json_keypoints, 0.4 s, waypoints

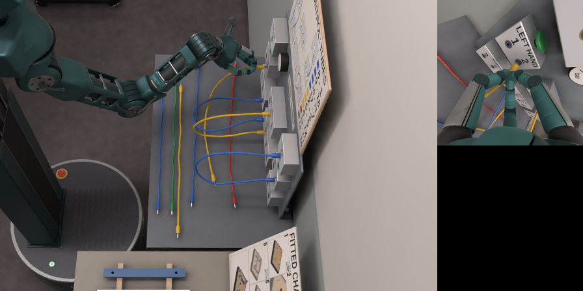R 640 214 1027, 79 -1 -61, 30 -87 39, 0, tips 0 -8 153, 2 1 151, -8 5 153. Base. Camera 426 -769 2428, 7 45 -89, 100 -3 6
{"arm": {"points": [545.0, 215.2, 1100.7, 636.7, 223.1, 1023.1, 642.6, 205.7, 1030.9], "thumb": [0.0, -8.3, 153.3], "index": [1.7, 1.0, 151.0], "middle": [-7.9, 4.6, 153.0]}, "base": [0.0, 0.0, 0.000]}

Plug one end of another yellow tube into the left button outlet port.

{"arm": {"points": [557.5, 215.3, 1084.5, 655.4, 244.3, 1012.3, 671.0, 183.2, 1043.1], "thumb": [0.0, 27.1, 127.5], "index": [-32.3, -18.9, 113.3], "middle": [31.6, -17.6, 113.6]}, "base": [-0.2, 0.0, 0.001]}
